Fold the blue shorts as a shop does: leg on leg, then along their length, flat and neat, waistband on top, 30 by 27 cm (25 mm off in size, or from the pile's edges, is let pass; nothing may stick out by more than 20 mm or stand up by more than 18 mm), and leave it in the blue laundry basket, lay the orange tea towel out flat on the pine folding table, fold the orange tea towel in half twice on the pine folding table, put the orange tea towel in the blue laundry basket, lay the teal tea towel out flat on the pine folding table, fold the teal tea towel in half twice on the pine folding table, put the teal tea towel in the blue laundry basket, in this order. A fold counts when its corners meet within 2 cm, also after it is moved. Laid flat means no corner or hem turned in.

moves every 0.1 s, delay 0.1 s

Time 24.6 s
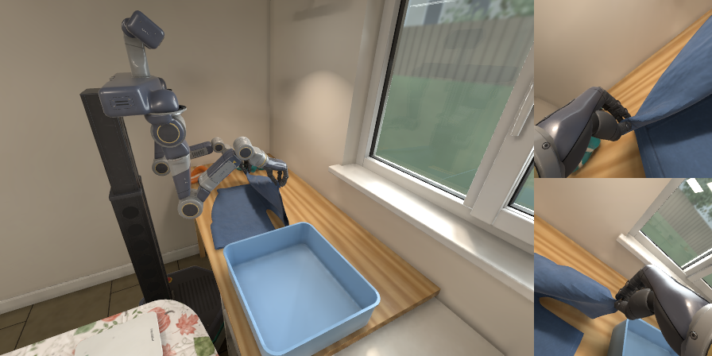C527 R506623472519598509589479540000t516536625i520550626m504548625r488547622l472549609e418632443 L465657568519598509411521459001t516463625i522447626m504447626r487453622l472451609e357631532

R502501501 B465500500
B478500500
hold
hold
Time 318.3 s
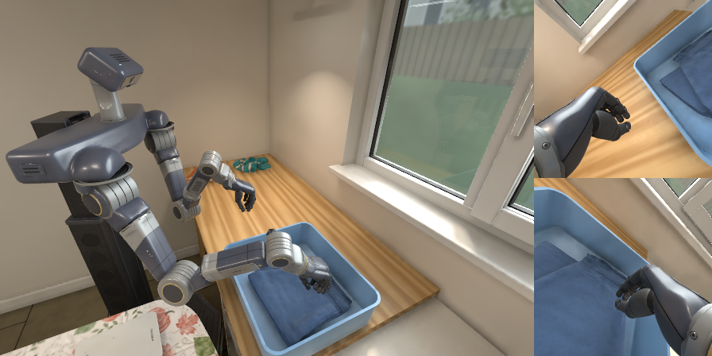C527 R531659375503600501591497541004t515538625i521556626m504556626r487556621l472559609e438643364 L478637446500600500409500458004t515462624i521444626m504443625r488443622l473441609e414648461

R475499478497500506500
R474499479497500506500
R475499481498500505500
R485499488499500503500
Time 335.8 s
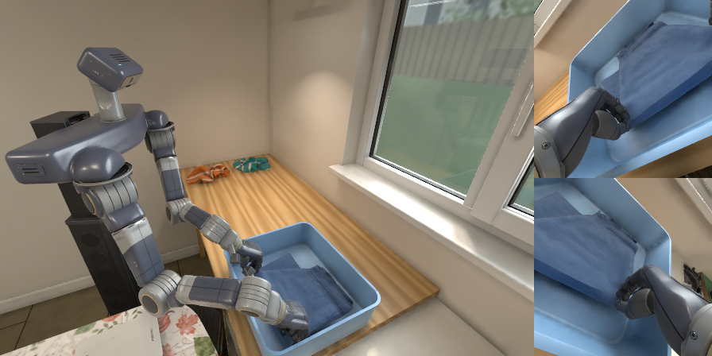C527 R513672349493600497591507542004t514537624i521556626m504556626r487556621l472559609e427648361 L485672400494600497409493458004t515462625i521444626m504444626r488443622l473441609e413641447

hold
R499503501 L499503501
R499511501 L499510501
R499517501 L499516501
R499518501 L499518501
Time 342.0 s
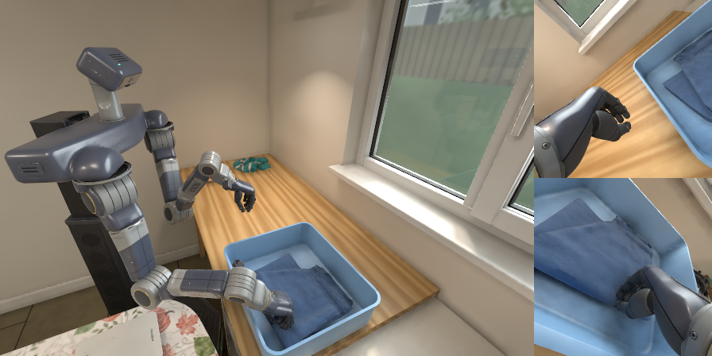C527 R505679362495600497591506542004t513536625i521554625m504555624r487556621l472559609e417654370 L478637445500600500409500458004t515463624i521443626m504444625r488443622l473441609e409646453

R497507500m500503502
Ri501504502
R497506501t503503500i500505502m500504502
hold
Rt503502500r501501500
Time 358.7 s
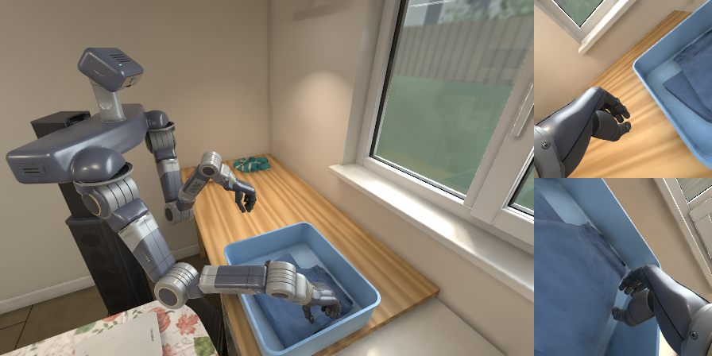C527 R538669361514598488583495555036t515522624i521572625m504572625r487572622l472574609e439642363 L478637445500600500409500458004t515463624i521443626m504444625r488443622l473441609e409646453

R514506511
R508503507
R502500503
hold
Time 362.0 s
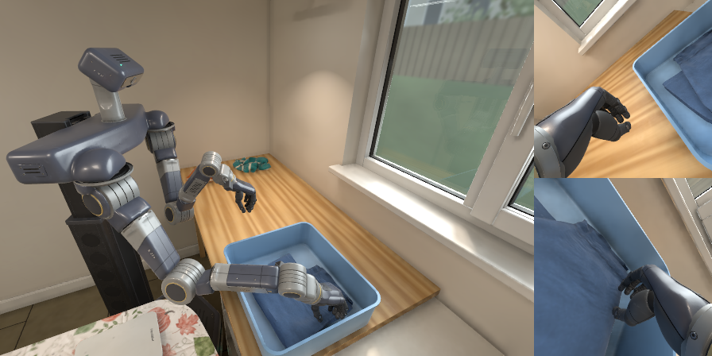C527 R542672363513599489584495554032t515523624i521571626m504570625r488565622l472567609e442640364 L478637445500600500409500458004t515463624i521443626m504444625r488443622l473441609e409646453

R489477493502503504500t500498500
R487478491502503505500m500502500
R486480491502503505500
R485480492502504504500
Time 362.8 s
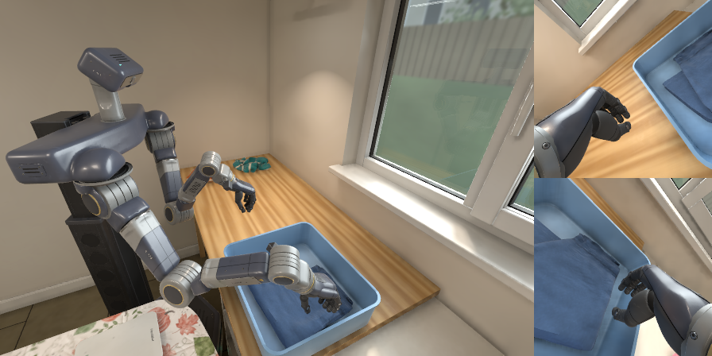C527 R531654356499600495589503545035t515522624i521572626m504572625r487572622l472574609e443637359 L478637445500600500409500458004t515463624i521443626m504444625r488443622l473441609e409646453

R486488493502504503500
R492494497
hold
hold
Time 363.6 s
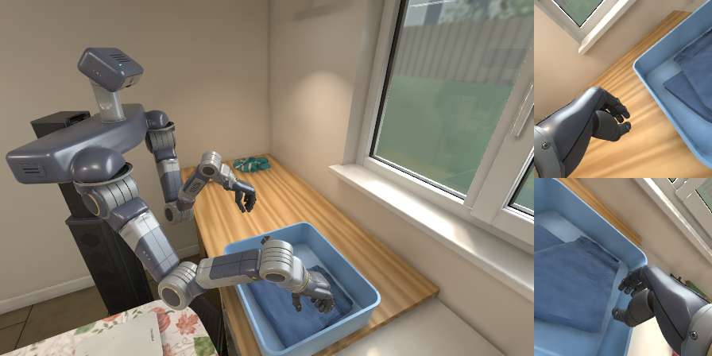C527 R525647355496600498591505541042t515519624i521575626m504575625r487576622l472578609e444636358 L478637447500600501409500458012t515467624i521440625m504440625r488440621l472438609e409646453

R492473516t500497500r500502500 L497497517t500516500m500485500l500485500e495498494
R492482520 L497497519500502500500r500490500l500491500e496499497
R491492524 L497498521500504500500r500494500e498501501
R491497528 L497499523500506500500
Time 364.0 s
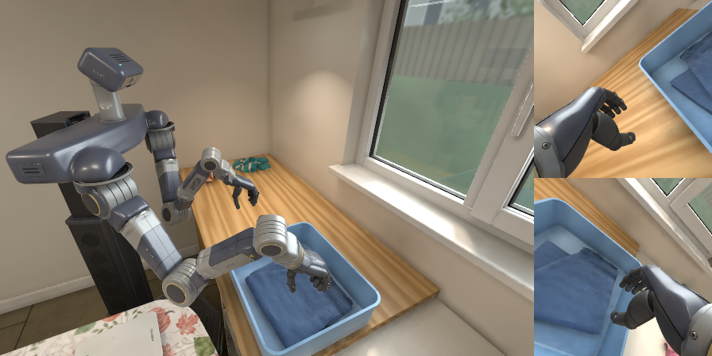C527 R523637362496600498591505541050t515514624i521579626m504579625r487580622l472582609e446635360 L478636454500600500408500460049t515485625i521421626m504421625r488423622l472419610e407646452

R490497532500499499500 L498498525500506500500
R490497537501499499500 L499498526500506499500
R490497540501500499500 L499498527500507499500
R489497544 L499498528500507500500
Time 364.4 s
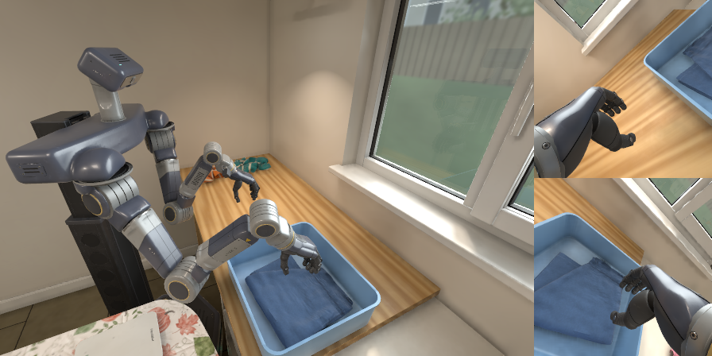C527 R519636377497600498591504542050t515514624i521579626m504579625r487580622l472582609e444639366 L477635465500600500405500469050t515486624i521421626m504421625r488420622l472419610e409647456

R489498547500499499500 L500499528500506500500
R489498549501499499500 L502499528500506500500
R490498551501500499500 L502499527500506500500
R490499552 L502499526500506500500
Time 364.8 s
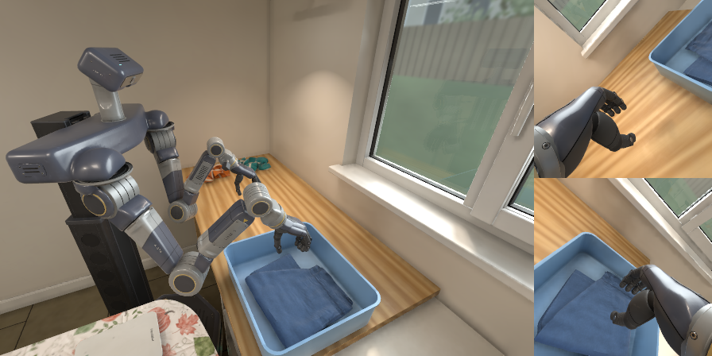C527 R515635398498600499590502543050t515514624i521579626m504579625r487580622l472582609e444641374 L479635477500600500402500479050t515486624i521421626m504421625r488420622l472419610e414647458

R491499551 L502499526500506500500
R491499549501499499500 L502499524500505500500
R492499547 L502500522500505500500
R493499542 L502500519500504500500e512495503
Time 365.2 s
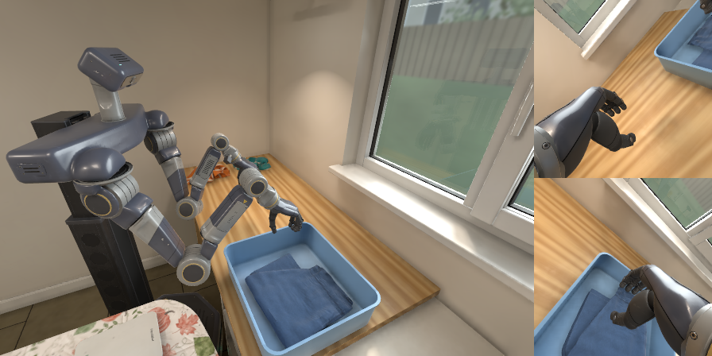C527 R512635420499600500590501543050t515514624i521579626m504579625r487580622l472582609e446640382 L480635488500600500401500487050t515486624i521421626m504421625r488420622l472419610e420645461

R494499535 L502499516500503500500e511495502
R496500520 L501499509e507498502
R498500506 Le502500501
R499499500
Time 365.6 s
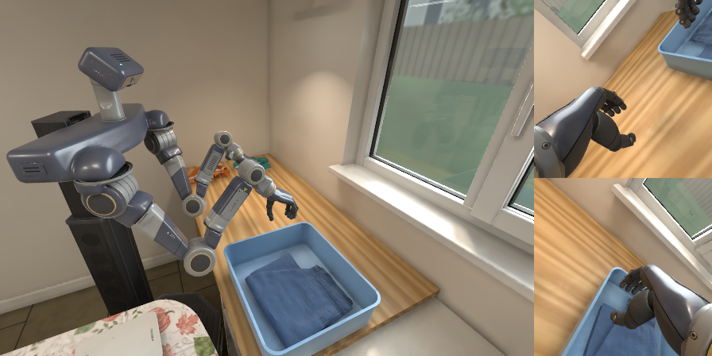C527 R511635433499600500590501543050t515514624i521579626m504579625r487580622l472582609e447639386 L481635494499600500400499491050t515486624i521421626m504421625r488420622l472419610e423644462

R499499499500500499500
hold
hold
hold
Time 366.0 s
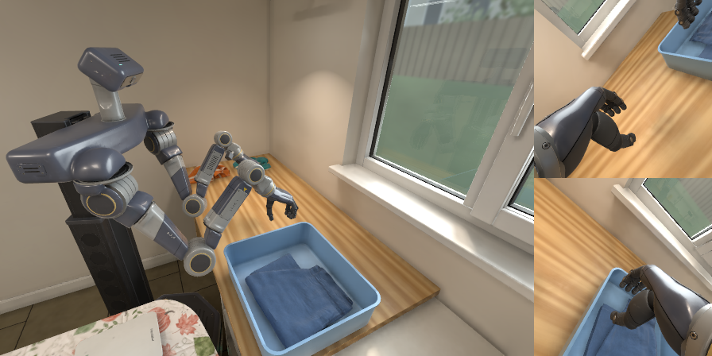C527 R511635433500600500590500543050t515514624i521579626m504579625r487580622l472582609e447639386 L481635493500600500400500491050t515486624i521421626m504421625r488420622l472419610e423644462

hold
L499500499
R499499499
hold
hold
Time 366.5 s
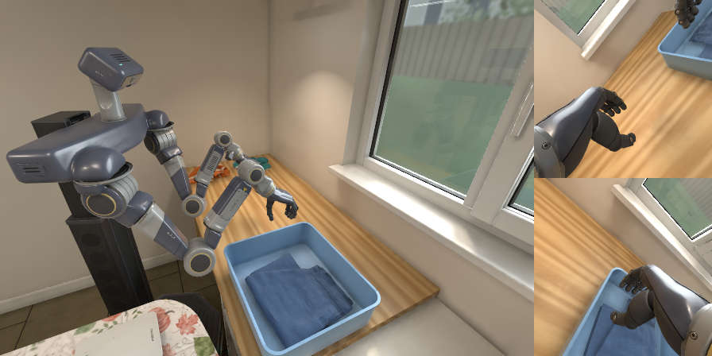C527 R511635433500600500590500543050t515514624i521579626m504579625r487580622l472582609e447639386 L481635493499600500400500491050t515486624i521421626m504421625r488420622l472419610e423644462

hold
B500501502
B501506510
L499499500 B502512521
R499500503 B502518532
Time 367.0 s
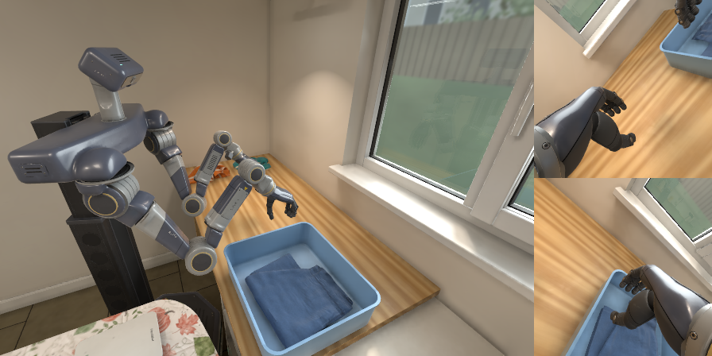C527 R511635438500600500589500546050t515514624i521579626m504579625r487580622l472582609e448639391 L480634498500600501401500488050t515486624i521421626m504421625r488420622l472419610e422644466

B502523542
B503529551
B503533559
B503537566
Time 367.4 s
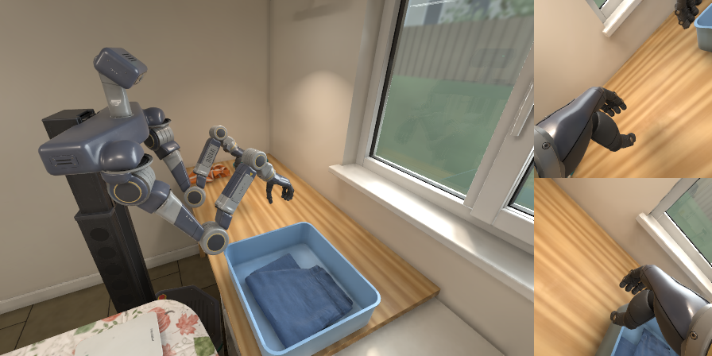C527 R508635472500600500581500559050t515514624i521579626m504579625r487580622l472582609e454639415 L469635526499600500404499473050t515486624i521421626m504421625r488420622l472419610e417644485

B503540571
B503542575
B502542577
B502543577
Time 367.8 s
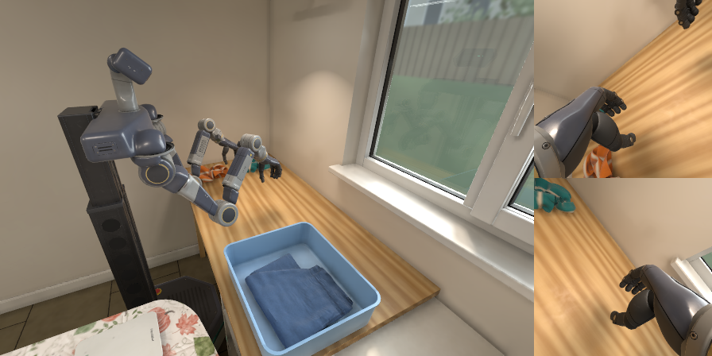C527 R495636521500600500565500576050t515514624i521579626m504579625r487580622l472582609e455639452 L444635564499600500412499452050t515486624i521421626m504421625r488420622l472419610e403644512

B503542576
B503541574
B503538569
B503535563
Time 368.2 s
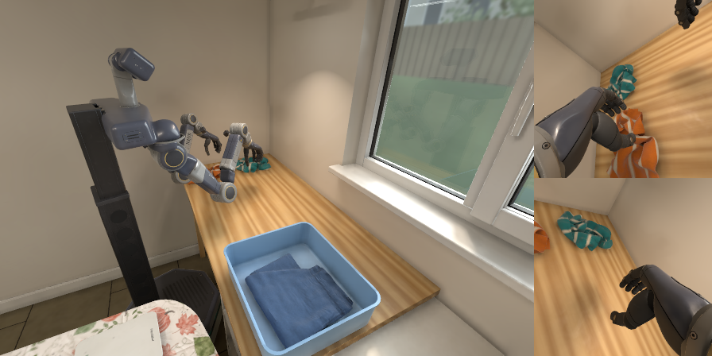C527 R471635564500600499546500589050t515514624i521579626m504579625r487580622l472582609e448639488 L412635595500600500425499433050t515486624i521421626m504421625r488420622l472419610e384644535

L500499498 B503531556
B502527548
B502522539
B502516529
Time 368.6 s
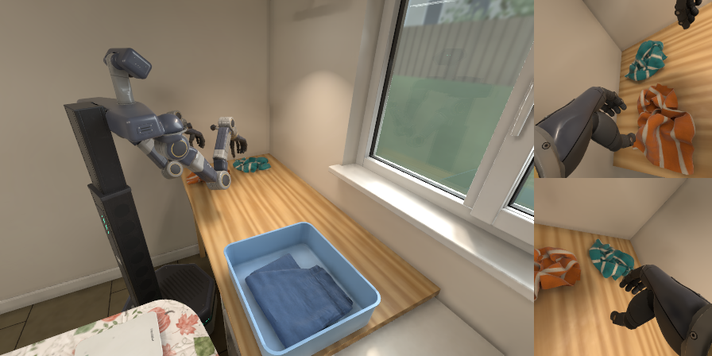C527 R450635590501600499532500595050t515514624i521579626m504579625r487580622l472582609e439639511 L386635611500600499436500423050t515486624i521421626m504421625r488420622l472419610e368644547

B501509518
hold
hold
hold
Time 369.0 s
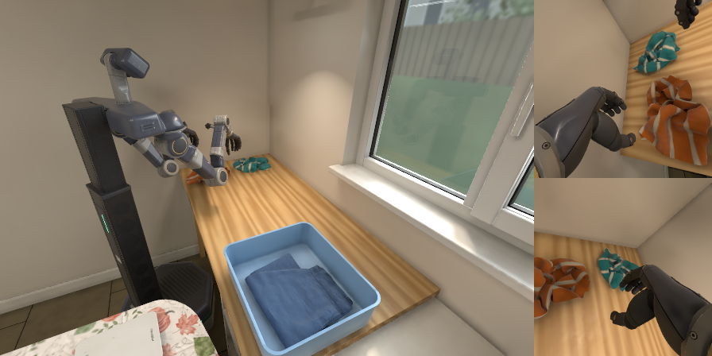C527 R445635594501600500529500596050t515514624i521579626m504579625r487580622l472582609e436639515 L381635614500600500439500421050t515486624i521421626m504421625r488420622l472419610e364644550

hold
hold
hold
hold
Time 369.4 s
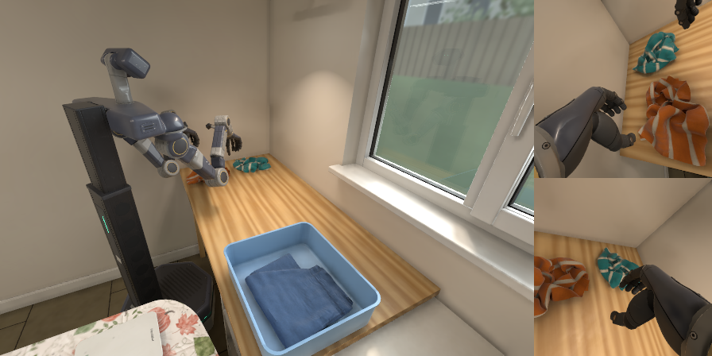C527 R446635594500600500529500596050t515514624i521579626m504579625r487580622l472582609e436639515 L381635614500600500439499421050t515486624i521421626m504421625r488420622l472419610e365644550

hold
hold
R499503502500504500500t500506500i500495500m500492500r500495500l500492500
R497508506501508500500m500490500l500490500
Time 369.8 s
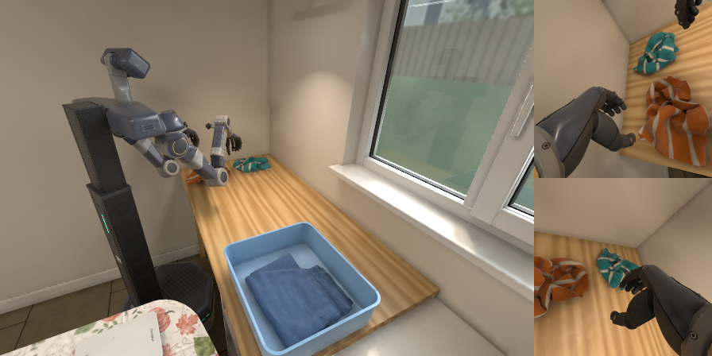C527 R446636594500600500532500595048t515515624i521579626m504578625r487579622l472580609e436639515 L381635613500600500439500421050t515486624i521421626m504421625r488420622l472419610e365644550

R496512509501511499500i500494500m500495500r500495500l500496500
R496514510501513499500t500504500i500494500m500496500r500495500l500497500
R496517510501514500500t500504500i500495500r500495500
R496519511501515500500t500504500r500496500
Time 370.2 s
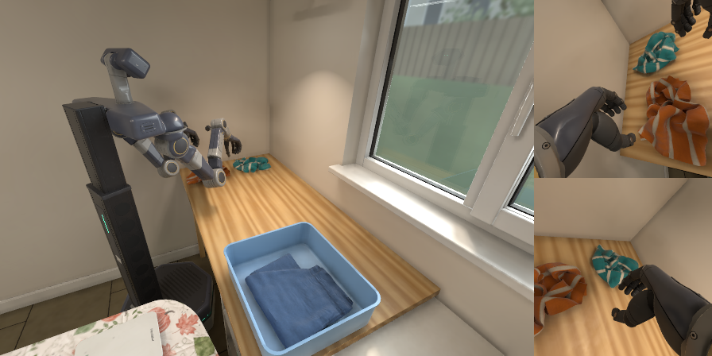C527 R444642599501600501549499587034t515521625i521571626m504570625r487572622l472573609e432641516 L381635613500600500439500421050t515486624i521421626m504421625r488420622l472419610e365644550

R497522512501516499500t500504499i500496499
R497524511501516499500t500502500i500499500
R497525511502517499500
R497526511502517499500
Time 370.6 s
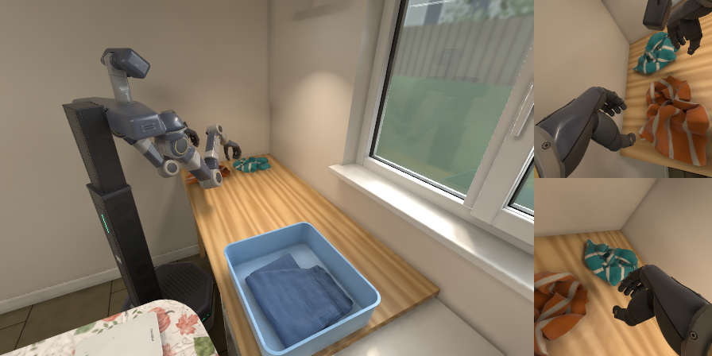C527 R443653605502600502569497572030t515525624i521569626m504569625r487570622l472572609e428642517 L381635613500600500439500421050t515486624i521421626m504421625r488420622l472419610e365644550

R497527510501516499500
R497527509501515499500
R497527508501514498500
R498526507501513498500
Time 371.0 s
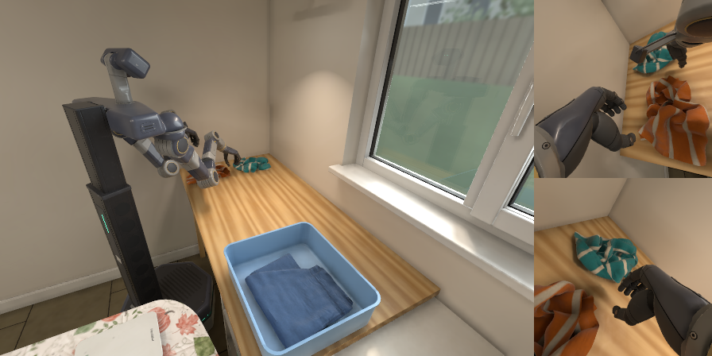C527 R442664609504600502583495556030t515525624i521569626m504569625r487570622l472572609e425642518 L381635614500600500439500421050t515486624i521421626m504421625r488420622l472419610e365644550

R499523506501512499500
R499518505501510499500
R499510502
R499503500501501500500
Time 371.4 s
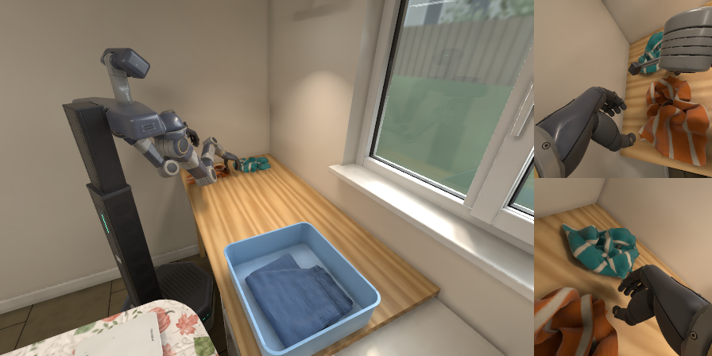C527 R442674612507600502591493542030t515525624i521569626m504569625r487570622l472572609e422641521 L381635614500600500439500421050t515486624i521421626m504421625r488420622l472419610e365644550

hold
R500499498
R500500498
R500504499
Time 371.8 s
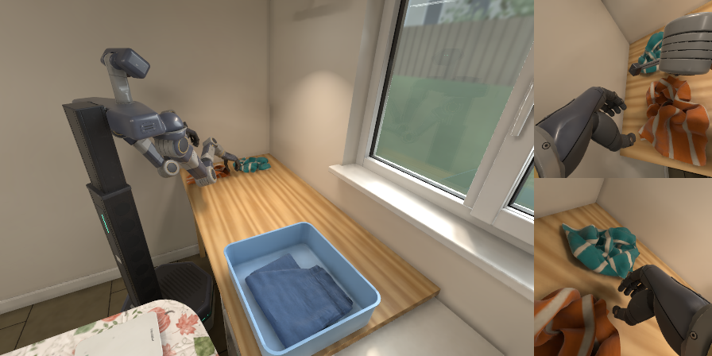C527 R442674612506600503591493542030t515525624i521569626m504569625r487570622l472572609e421641521 L381635613500600500439500421050t515486624i521421626m504421625r488420622l472419610e365644550

R500508499
R499509499
R499509499
R500509499
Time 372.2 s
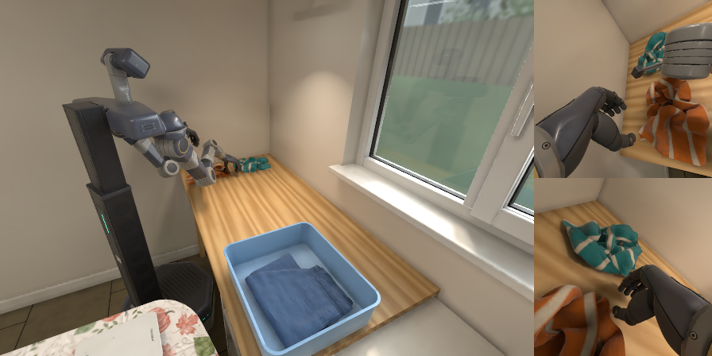C527 R442678612506600503591493542030t515525624i521569626m504569625r487570622l472572609e421642521 L381635614500600500439500421050t515486624i521421626m504421625r488420622l472419610e365644550

R500509499
R500505500
hold
hold
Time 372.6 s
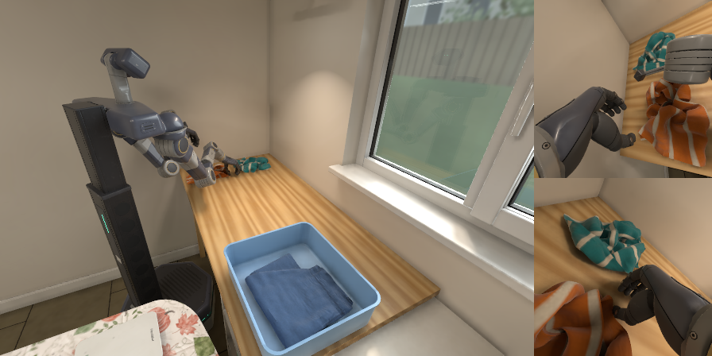C527 R442681612506600503591493542030t515525624i521569626m504569625r487570622l472572609e421642520 L381635614500600500439500421050t515486624i521421626m504421625r488420622l472419610e365644550

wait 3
R500501499
R500502499
R500502499
R500502499
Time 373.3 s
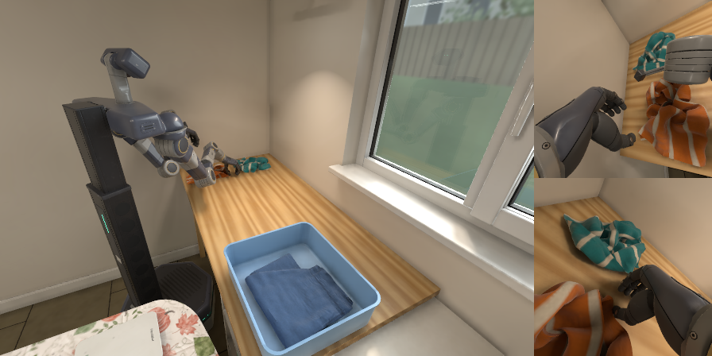C527 R442681612506600503591493542030t515525624i521569626m504569625r487570622l472572609e421642520 L381635613500600500439500421050t515486624i521421626m504421625r488420622l472419610e365644550

hold
R500503498t500499500
hold
R500502499
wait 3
R501502496
R504502494
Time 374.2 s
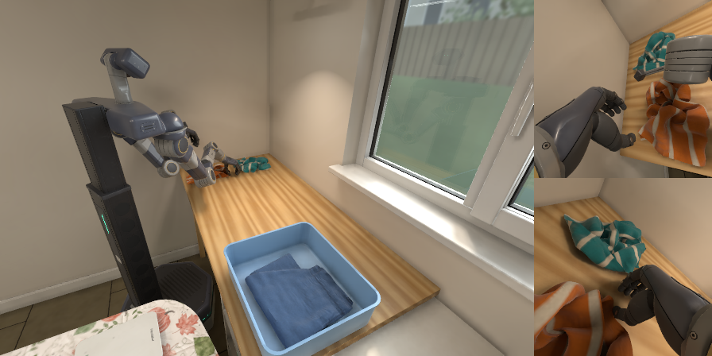C527 R442681612506600503591493542030t515524624i521569626m504569625r487570622l472572609e421642520 L381635613500600500439500421050t515486624i521421626m504421625r488420622l472419610e365644550

R506502492
R507502490
R507502490
R507503491
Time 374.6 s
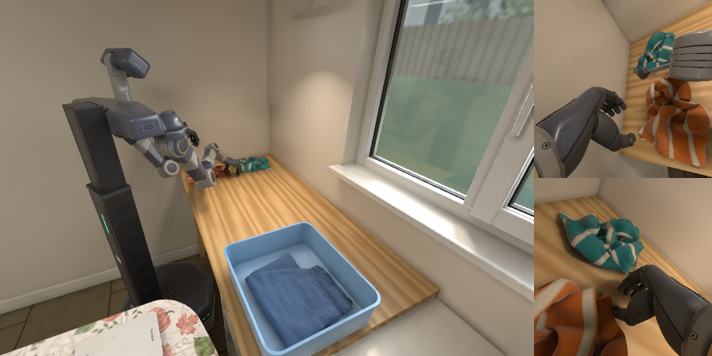C527 R445681609506600504591493542030t516524624i521569626m504569625r487570622l472572609e422644517 L381635613500600500439500421050t515486624i521421626m504421625r488420622l472419610e365644550

R507503491t498499500
R507503490
R508503490
R508503491
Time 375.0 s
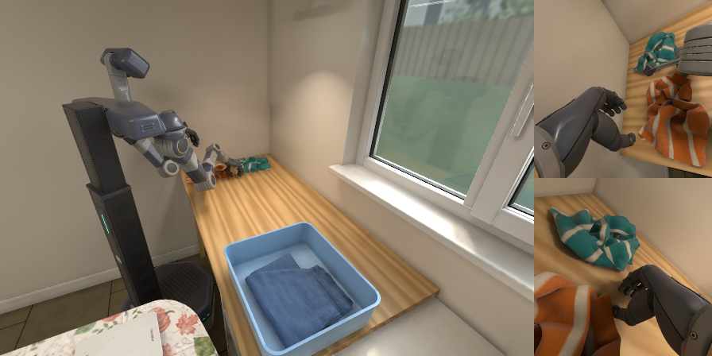C527 R447681606506600504591493542030t516524624i521569626m504569625r487570622l472572609e422645515 L381635613500600500439500421050t515486624i521421626m504421625r488420622l472419610e365644550

R507503491
R507503490t497499501
R507503490
R507503491
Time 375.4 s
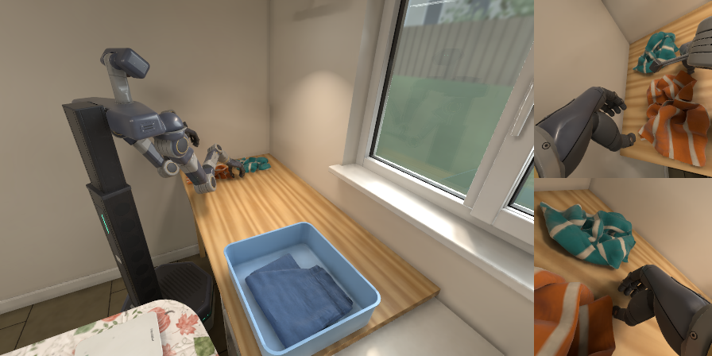C527 R451681603506600504591493542030t516524625i521569626m504569625r487570622l472572609e423647511 L381635613500600500439500421050t515486624i521421626m504421625r488420622l472419610e365644550

R505504492
R503504495t498499500
hold
Rt498499499
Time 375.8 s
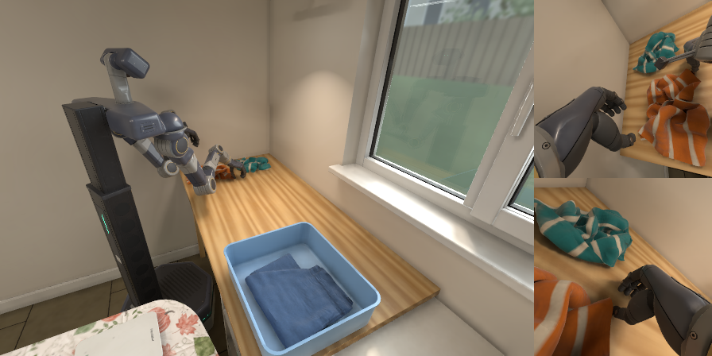C527 R452681601506600504591493542030t515524625i521569626m504569625r487570622l472572609e423648510 L381635613500600500439500421050t515486624i521421626m504421625r488420622l472419610e365644550

hold
R500497499t498499499i500501499m500501500r500501500l500501500
R500491498i500501500
R499488498t500499500
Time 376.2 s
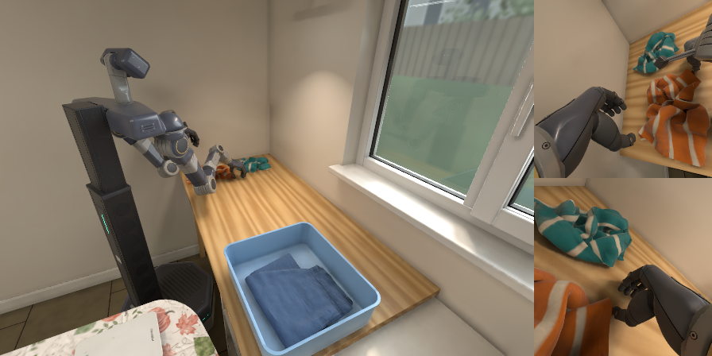C527 R453680601506600503591493542032t513523624i521570625m504570625r487571622l472573609e423648510 L381635614500600500439499421050t515486624i521421626m504421625r488420622l472419610e365644550

R499488497
R497490499500500500500t501500501
R493494499499500502500
R490496500498500503500t501501500
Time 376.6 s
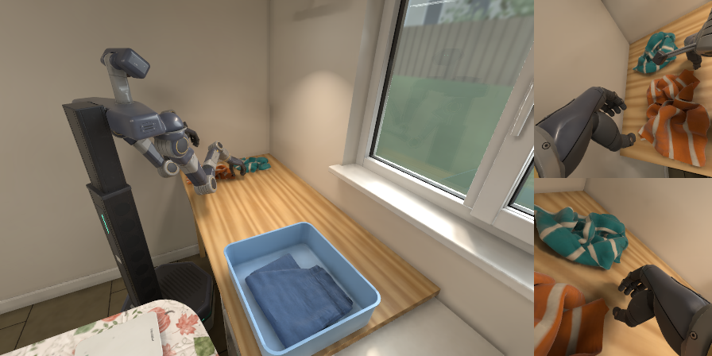C527 R451676600505600503591495542033t514523625i521570626m504570625r487571622l472573609e423647511 L381635613500600500439500421050t515486624i521421626m504421625r488420622l472419610e365644550

R489498500498500503500
R490501499499500503500
R493505498499500502500
R496510498499500502500
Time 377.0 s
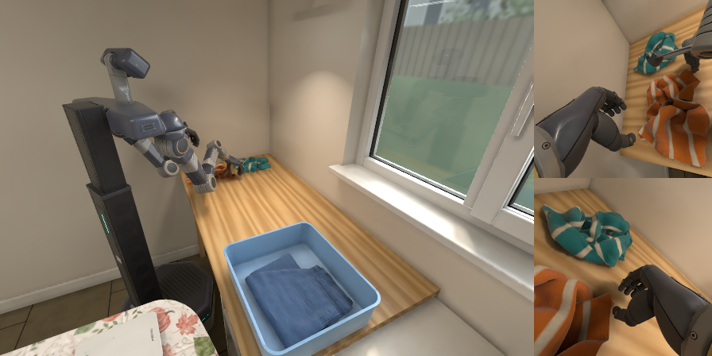C527 R447676600501600500591499542032t515524624i521570626m504570625r487571622l472573609e422647512 L381635613500600500439500421050t515486624i521421626m504421625r488420622l472419610e365644550

R498515498499500502500
R499514499499500502500
hold
hold
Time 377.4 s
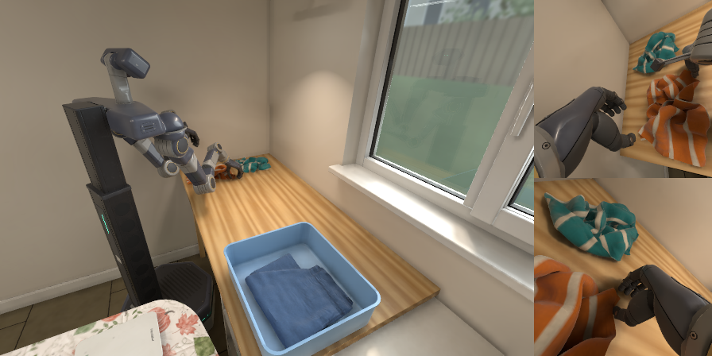C527 R446681600498600499591502542032t515524624i521570626m504570625r487571622l472573609e422647512 L381635613500600500439500421050t515486624i521421626m504421625r488420622l472419610e365644550

hold
R500500499
R500502499
R500503499
R499504499
Ri500501500
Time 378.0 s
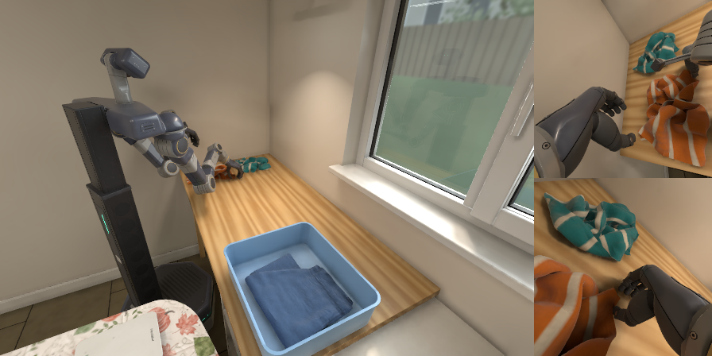C527 R447682600499600500591501542031t515524624i521569625m504570625r487571622l472573609e422647512 L381635613500600500439500421050t515486624i521421626m504421625r488420622l472419610e365644550

R499504498i500502500
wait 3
Ri500503500
hold
hold
Ri499503501m500501501
Rt500504501i500498501m500496501r500495500l500495500
R498504498t500504500
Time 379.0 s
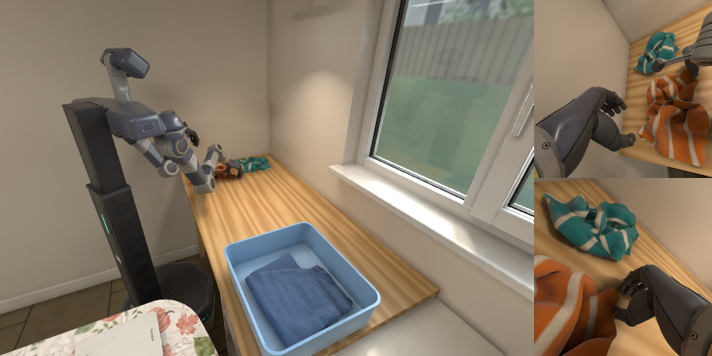C527 R447682600499600500591501542031t515524624i521570625m504570625r487570622l472572609e422647512 L381635613500600500439500421050t515486624i521421626m504421625r488420622l472419610e365644550

R496504497t500505500i500496500m500495500r500495500l501495500
R495504496t500505500i500495500m500494500r500494500l501494500
R495504496t500504500i500494500m500494500r500495500l500494500
R495504496t500504500i500494500m500495500r500494500l500494500
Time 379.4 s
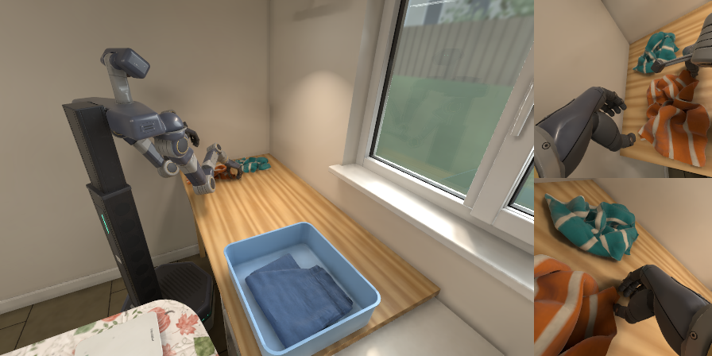C527 R446682600499600500591501541021t515530625i521568626m504563626r487563622l473564609e421648511 L381635613500600500439500421050t515486624i521421626m504421625r488420622l472419610e365644550

R494504496t500505500i500492500m500494500r500494500l500494500
R495504496i500492499m500494500r500494500l500494500
R495504496t500504500i500491499m500494500r500494500l500494500
R495504496t500505500i500491499m500494500r500494500l500494500
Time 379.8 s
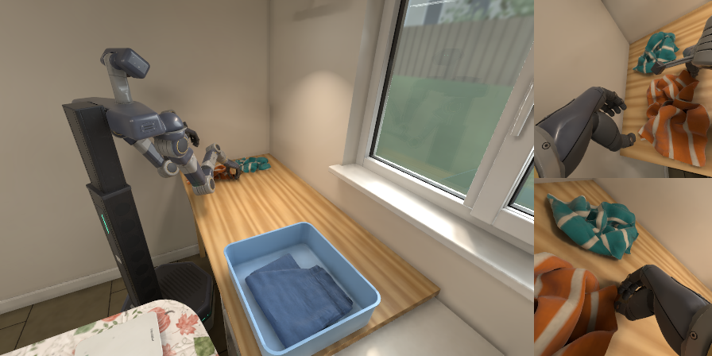C527 R444682599499600500591501542009t515535625i521562626m504556626r487556622l472557610e421648511 L381635613500600500439500421050t515486624i521421626m504421625r488420622l472419610e365644550

R495504497t500505500m500494500r500494500l500494500
R495504497t500505500i500493500m500494500r500494500l500494500
Rt500505500i500493500m500494500r500495499
Rt500506500i500492499
